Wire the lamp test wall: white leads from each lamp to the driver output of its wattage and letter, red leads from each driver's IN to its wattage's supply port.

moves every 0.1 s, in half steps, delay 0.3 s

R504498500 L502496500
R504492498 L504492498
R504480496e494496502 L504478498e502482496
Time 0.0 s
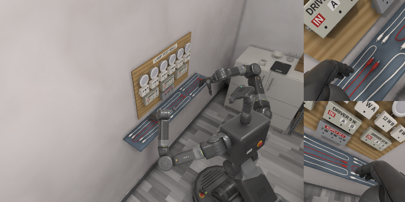C543 R586755551500600500445500584096t515488623i521606624m504606625r487607622l472604602e670725563 L492793504500600500555500416096t515512623i521394624m504394625r487393622l472396602e504794423

R504464496502500502500e494484502 L504462498502500502500e504464494
R504448496e494472498 L504446498e506448494
R506440496e494466494 L504440496e506448500
R504444498e494464494 L502444498e506450502
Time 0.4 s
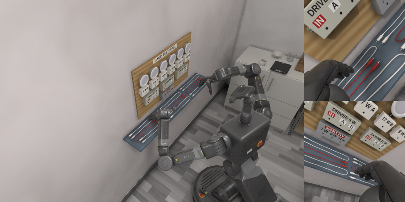C543 R586754551500600500445500584096t515488623i521606624m504606625r487607622l472604602e670724563 L492792504500600500555500416096t515512623i521394624m504394625r487393622l472396602e504793423

R502452500e498462494 L502450500e506452500
R502456502e500462494 L502456502e508454498
R502452502e500460494 L502452500e506452498
R504452500e500460494 L504452500e506452498
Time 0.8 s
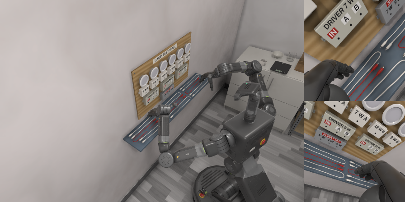C543 R586742551499600501445499584096t515488623i521606624m504606625r487607622l472604602e669718562 L492780503499600501555501416096t515512623i521394624m504394625r487393622l472396602e505783422

R504456500e500462494 L504454500e506454498
R502458500e498462496 L502456500500500500500e506456498
R502456502e498460496 L502454500e506454498
R502454500e498460496 L502454500e506452498
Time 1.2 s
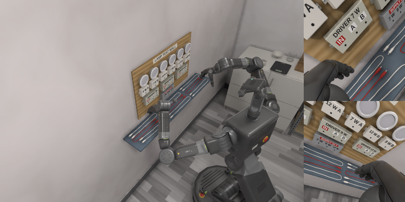C543 R586733551500600501445499584096t515488623i521606624m504606625r487607622l472604602e669711561 L492771503500600501555501416096t515512623i521394624m504394625r487393622l472396602e507773422

R502460500498500500500e498464498 L502460502e506456496
R502474500e498474502 L502472500e506464494
R502488502e498488502 L502488500498500500500
Re498498502
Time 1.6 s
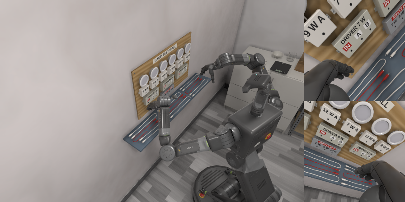C543 R586726551500600501445499584096t515488623i521606624m504606625r487607622l472604602e669703560 L492764503500600501555501416096t515512623i521394624m504394625r487393622l472396602e508764422

hold
hold
L504494498
hold
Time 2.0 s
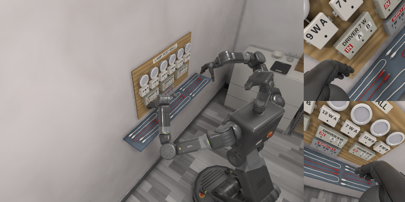C543 R586723552500600500445500584096t515488623i521606624m504606625r487607622l472604602e669700561 L492761504500600499555499416096t515512623i521394624m504394625r487393622l472396602e509760422

L504496500
L506500502502502498500
L512508505502504496500
L520516505502506494500
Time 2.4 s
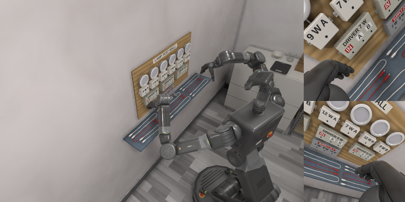C543 R586723551500600500445500584096t515488623i521606624m504606625r487607622l472604602e669700561 L492761504500600500555500416096t515512623i521394624m504394625r487393622l472396602e509760422

L528522507504508490500
L534530509505510488500
L540536512507512484500e512534497
L548542512507512482500e516540495
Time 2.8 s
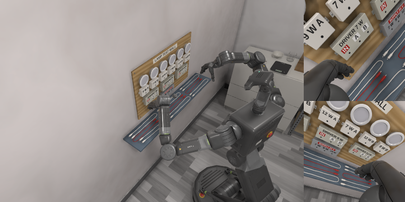C543 R586723552500600500445500584096t515488623i521606624m504606625r487607622l472604602e669700561 L494763504502600501553499415096t515512623i521394624m504394625r487393622l472396602e509761421

L556546510509514478500e519544489
L560546507509514474500e523544483
L566548503511514470500
L570548501513512469500
